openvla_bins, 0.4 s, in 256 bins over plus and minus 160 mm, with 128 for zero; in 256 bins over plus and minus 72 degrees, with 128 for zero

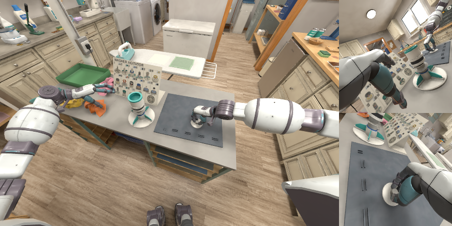R 195 56 789, 1 61 80, -60 -64 49, 15, tips 21 37 153, 34 73 155, 9 73 154. L -413 -95 738, 52 27 81, -70 67 23, 119, tips 21 14 152, 30 -130 154, 6 -130 154. Base. Head -6 52. Camera 701, 0 -61 -79

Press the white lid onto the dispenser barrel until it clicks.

127 124 123 128 128 128 2 128 129 128 128 127 128 128 127 128 128 128 128 128 128 128 255 128 128 128 128 128 128 128 128 128 128 128 128 128 128
